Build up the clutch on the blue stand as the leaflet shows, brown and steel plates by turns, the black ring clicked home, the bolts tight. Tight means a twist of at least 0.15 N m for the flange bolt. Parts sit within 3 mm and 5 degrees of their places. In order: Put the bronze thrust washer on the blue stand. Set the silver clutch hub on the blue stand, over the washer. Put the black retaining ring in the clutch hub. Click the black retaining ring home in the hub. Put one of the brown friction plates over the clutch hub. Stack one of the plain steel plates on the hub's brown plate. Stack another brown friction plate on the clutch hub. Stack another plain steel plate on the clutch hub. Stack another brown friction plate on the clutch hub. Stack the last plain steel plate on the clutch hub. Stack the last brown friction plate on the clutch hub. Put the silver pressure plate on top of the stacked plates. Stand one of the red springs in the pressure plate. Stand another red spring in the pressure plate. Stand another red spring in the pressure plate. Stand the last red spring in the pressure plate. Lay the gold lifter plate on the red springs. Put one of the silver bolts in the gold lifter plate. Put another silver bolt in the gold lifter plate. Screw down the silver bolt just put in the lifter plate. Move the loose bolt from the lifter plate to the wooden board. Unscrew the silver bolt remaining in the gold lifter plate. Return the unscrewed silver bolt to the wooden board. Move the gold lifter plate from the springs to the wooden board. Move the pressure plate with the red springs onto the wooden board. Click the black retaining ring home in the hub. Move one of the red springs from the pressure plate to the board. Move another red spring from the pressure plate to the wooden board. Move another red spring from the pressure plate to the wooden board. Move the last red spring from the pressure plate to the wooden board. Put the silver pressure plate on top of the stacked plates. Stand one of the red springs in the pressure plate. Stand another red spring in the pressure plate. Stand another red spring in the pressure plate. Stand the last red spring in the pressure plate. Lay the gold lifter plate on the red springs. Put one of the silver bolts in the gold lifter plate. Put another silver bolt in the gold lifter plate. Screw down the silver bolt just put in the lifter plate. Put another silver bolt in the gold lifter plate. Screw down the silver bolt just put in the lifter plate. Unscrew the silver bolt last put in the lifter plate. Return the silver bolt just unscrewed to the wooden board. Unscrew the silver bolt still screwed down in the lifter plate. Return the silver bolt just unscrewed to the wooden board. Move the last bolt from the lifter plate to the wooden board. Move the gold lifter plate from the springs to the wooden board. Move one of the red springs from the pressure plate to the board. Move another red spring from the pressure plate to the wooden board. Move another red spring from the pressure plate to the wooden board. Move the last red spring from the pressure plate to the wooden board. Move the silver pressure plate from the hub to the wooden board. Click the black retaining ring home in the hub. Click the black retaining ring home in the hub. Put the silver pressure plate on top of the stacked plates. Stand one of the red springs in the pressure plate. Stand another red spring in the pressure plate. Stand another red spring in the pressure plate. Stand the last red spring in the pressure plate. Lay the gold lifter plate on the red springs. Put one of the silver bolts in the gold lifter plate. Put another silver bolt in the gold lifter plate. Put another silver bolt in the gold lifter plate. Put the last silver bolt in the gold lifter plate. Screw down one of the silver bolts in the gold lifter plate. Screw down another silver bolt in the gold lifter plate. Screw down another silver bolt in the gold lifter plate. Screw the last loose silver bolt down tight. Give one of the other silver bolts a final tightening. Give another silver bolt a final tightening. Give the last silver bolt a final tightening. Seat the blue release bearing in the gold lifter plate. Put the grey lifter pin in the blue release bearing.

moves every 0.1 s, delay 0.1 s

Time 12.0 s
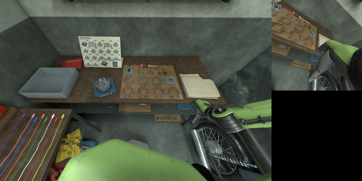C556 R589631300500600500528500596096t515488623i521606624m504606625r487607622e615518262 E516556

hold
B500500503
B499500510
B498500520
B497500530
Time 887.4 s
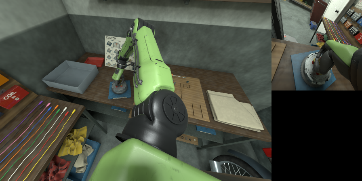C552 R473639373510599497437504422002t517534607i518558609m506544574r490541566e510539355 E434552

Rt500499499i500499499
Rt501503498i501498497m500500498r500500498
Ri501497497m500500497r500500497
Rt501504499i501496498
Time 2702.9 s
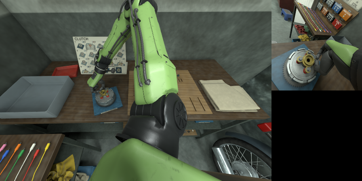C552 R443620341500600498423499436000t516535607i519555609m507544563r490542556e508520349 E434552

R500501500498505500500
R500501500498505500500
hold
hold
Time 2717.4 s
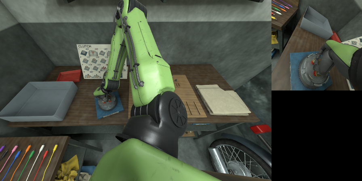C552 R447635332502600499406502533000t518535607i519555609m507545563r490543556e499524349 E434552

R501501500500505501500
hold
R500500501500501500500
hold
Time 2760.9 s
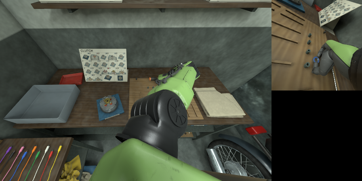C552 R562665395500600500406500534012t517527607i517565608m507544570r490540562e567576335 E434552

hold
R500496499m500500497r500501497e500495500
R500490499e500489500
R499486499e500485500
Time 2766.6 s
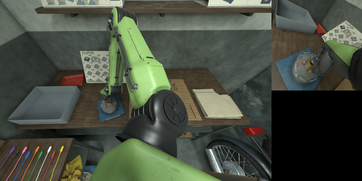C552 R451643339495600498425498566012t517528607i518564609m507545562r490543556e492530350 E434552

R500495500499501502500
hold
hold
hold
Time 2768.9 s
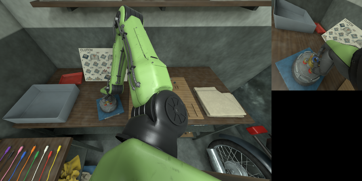C552 R451640339492600497427496568012t517528607i518564609m507545562r490543556e497530351 E434552

R500499500e500499500
Re500498500
hold
hold
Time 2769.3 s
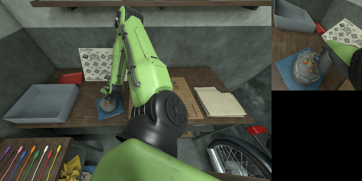C552 R451640339492600497427496568012t517528607i518564609m507545562r490543556e497530351 E434552

hold
hold
R500497500e500498500
R500495500e500495500
R500496500
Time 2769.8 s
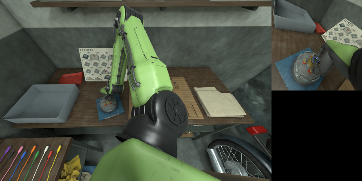C552 R451640339492600497427496568012t517528607i518564609m507545562r490543556e497530351 E434552

hold
hold
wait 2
Rt502506496
hold
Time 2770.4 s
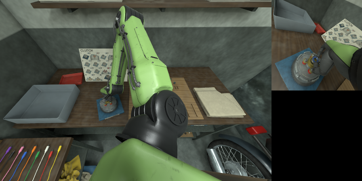C552 R451640339492600497427496568012t517528607i518564609m507545562r490543556e497530351 E434552

hold
R500499499499498500500
R500498499499497499500
R500499500499497500500
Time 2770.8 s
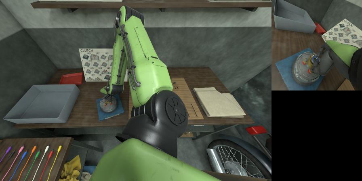C552 R451640339492600496426497567012t518528606i518565609m507545562r490543556e499530351 E434552

R501499499499498500500
hold
hold
R499500500t499505497i501491495
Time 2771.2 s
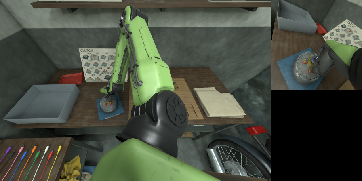C552 R452640338493600495424498565012t518528606i518565610m507545562r490543556e502530352 E434552

hold
hold
R500501500
hold
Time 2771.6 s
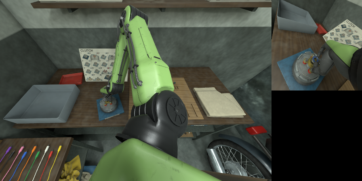C552 R451640339493600495424498565012t518528606i518565609m507545562r490543556e501530352 E434552

R500502499e501503500
R500504499e501504500
R500504500e500504500
R500504500e500504500
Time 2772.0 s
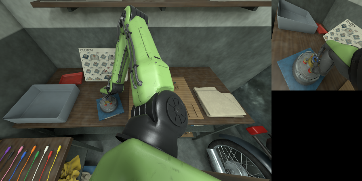C552 R451640339493600495424498565012t518528606i518565609m507545562r490543556e501530352 E434552

R500504500e500504500
R500503500e500503500
R500503500e500502500
hold
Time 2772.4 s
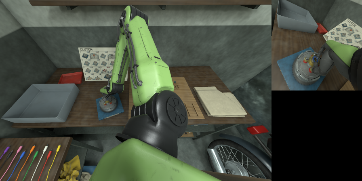C552 R451640339493600495424497565012t518528606i518565609m507545562r490543556e501530352 E434552

hold
hold
Rt500503499i501495498
Rt500501500i500499500
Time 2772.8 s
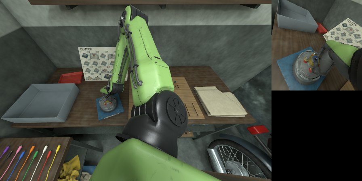C552 R451640339493600495424498565012t518528606i518565609m507545562r490543556e502530352 E434552

Rt500499500i500501500
Rt500497500i500503500
Rt500495500i500505500
Rt499493500i499508499m500499502r500499502
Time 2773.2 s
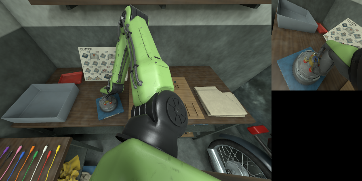C552 R451640339493600495424498565013t518527607i518566609m507545562r490543556e502530352 E434552

Rt499496500m500499507r500499505
Ri499503499m500498507r500498508
Rm500499507r500498506
Rm500500505r500499505
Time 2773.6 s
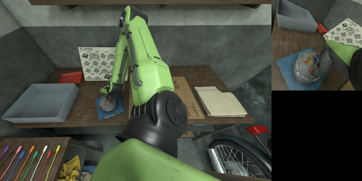C552 R451640339493600495424498565022t517521607i517573608m507544568r490541560e501530352 E434552

Rm500501504
Rr500500502
hold
hold
R500497499500498500500
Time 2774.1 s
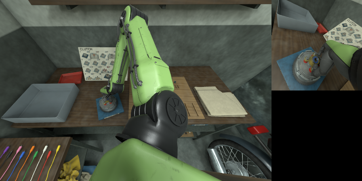C552 R451640339493600495424498565022t517521607i516573608m507544574r490540565e501530352 E434552

R500494497501497501500
R501493494
R501495490
R501497488
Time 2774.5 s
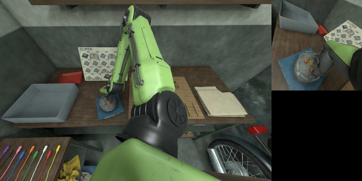C552 R452638337492600496422496563022t517521607i516573608m507544574r490540566e504530352 E434552

R501499488499501499500
R502501489499502499500
R502501490
R501501494500502499500
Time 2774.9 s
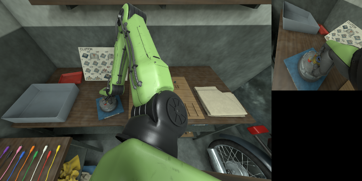C552 R452637332493600495423497564022t517521607i516573608m507544574r490540566e499528351 E434552

R500501497
R500501498
hold
hold
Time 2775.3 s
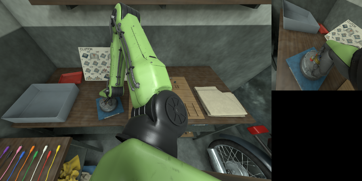C552 R453638331493600495424498565022t517521607i516573608m507544574r490540566e494528350 E434552

hold
R500501500
R500502500500501500500
R500502500
R500502500500501500500
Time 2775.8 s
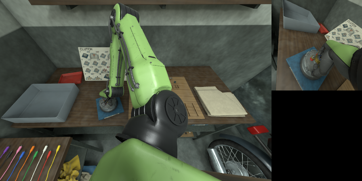C552 R453638331493600495425498566022t517521607i516573608m507544574r490540566e493528349 E434552

hold
hold
hold
hold
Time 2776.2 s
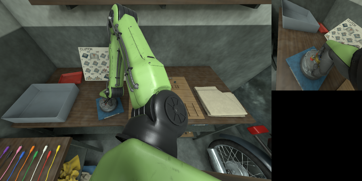C552 R453639331493600495425498566022t517521607i516573608m507544574r490540566e492528349 E434552

hold
R500496501500499501500
R500492502499500502500
R500493505498504504500
R500497508496509505500
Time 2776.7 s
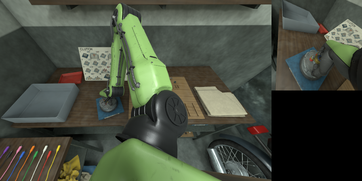C552 R453637331492600495425497566022t517521607i516573608m507544574r490540566e497528350 E434552

R500500511494512506500
R499500512493512506500
R500500512494512506500
R501500509495510505500
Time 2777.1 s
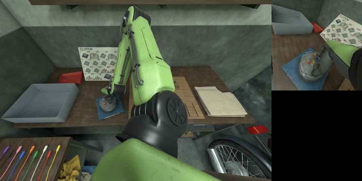C552 R452637335482598489436497577022t517521607i516573608m507544574r490540566e505531353 E434552

R500502506497507503500
R499503503498504501500
R498503501499502499500
R499503499
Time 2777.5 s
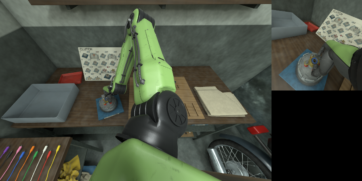C552 R452637338476596486446499584022t517521607i516573608m507544574r490540566e508532353 E434552

hold
hold
R500500500
Rt501505500i501495500
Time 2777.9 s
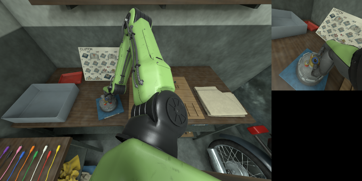C552 R452638338477596486446499584022t517521607i516573608m507544574r490540566e505532353 E434552

hold
Ri501495500
Ri500495500
Rt500501500i501495500
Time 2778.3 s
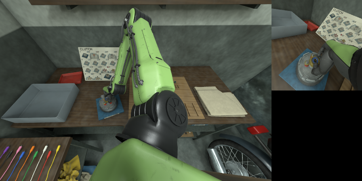C552 R452638338477596486446499584015t517526607i517568608m507544574r490540566e505532353 E434552

Rt500502500i500496500
Rt500503500
Rt500504500
Rt500500499i500498499
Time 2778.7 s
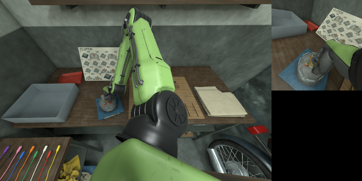C552 R452638338477596486446499584010t517528607i518563608m507544574r490540566e505532353 E434552

Rt500502498i501496498m500500499r500500499
Rt500500499i500499499m500500501r500500501
Rt500503499i500498499m500500499r500500499
Rt500501501i499502501m500500501r500500501
Ri500502501
hold
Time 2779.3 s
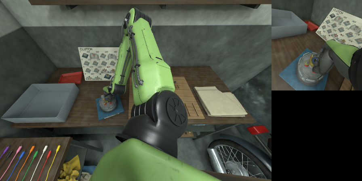C552 R452638338477596486446499584006t517532606i518561607m507544574r490540566e505532353 E434552

hold
R499501499
R499502499500501499500
R499503500
hold
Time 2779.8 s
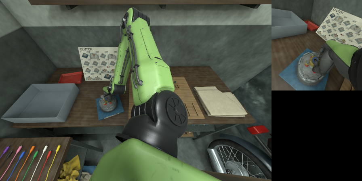C552 R451639338477596486446500584007t517531606i518563608m507544574r490540566e503532352 E434552

R500501499
hold
hold
R500500500
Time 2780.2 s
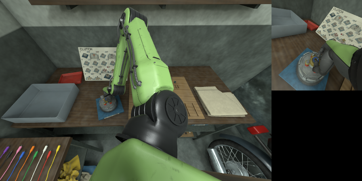C552 R451639338478596486447500585007t517531606i518563608m507544574r490540566e501531352 E434552

hold
hold
R500501500500501500500
hold
R499501500
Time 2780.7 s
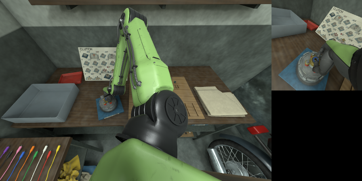C552 R451640338478596486447500585007t517531606i518563608m507544574r490540566e501531352 E434552

hold
hold
hold
R500500499
hold
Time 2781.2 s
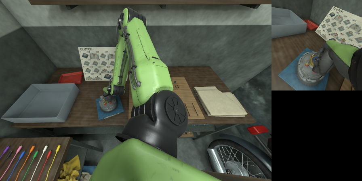C552 R451640338478596486448500585007t517531606i518563608m507544574r490540566e500531352 E434552

hold
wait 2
R500499500t500495500i499504500
Rt500493502i499507500
Rt500494501i499506500
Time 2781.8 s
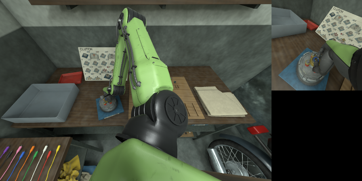C552 R451640338478596486448500585008t517531606i518563608m507544574r490540566e500531352 E434552

Rt500498500i500502500
hold
hold
R499501500
hold
